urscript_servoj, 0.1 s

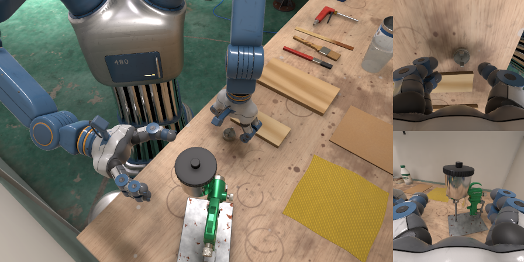R joints 22 77 45 71 61 31 -49, 681 75 213, 45 89 2, 89 -45 -4, 100, tips 0 -62 116, 15 60 117, -15 60 117. L joints 12 44 0 93 -30 43 55, 512 275 64, 0 0 -100, -71 -70 0, 62, tips 0 43 115, 15 -42 117, -15 -42 117. Torso joints 253. Camera 946 128 687, -56 6 -83, 12 99 -1
servoj([0.3780, 1.3386, 0.7824, 1.2392, 1.0708, 0.5479, -0.8510]) # right
rq_move(33) # right
set_thumb([0.000, -0.062, 0.116]) # right
set_index([0.015, 0.060, 0.117]) # right
set_middle([-0.015, 0.060, 0.117]) # right
servoj([0.2099, 0.7723, 0.0022, 1.6235, -0.5256, 0.7431, 0.9646]) # left
rq_move(117) # left
set_thumb([0.000, 0.043, 0.115]) # left
set_index([0.015, -0.042, 0.117]) # left
set_middle([-0.015, -0.042, 0.117]) # left
set_torso([0.253])

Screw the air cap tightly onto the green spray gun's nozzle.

servoj([0.3775, 1.3431, 0.7857, 1.2363, 1.0736, 0.5500, -0.8498]) # right
rq_move(34) # right
set_index([0.015, 0.059, 0.117]) # right
set_middle([-0.015, 0.059, 0.117]) # right
servoj([0.2072, 0.7732, 0.0012, 1.6253, -0.5260, 0.7413, 0.9679]) # left
rq_move(116) # left
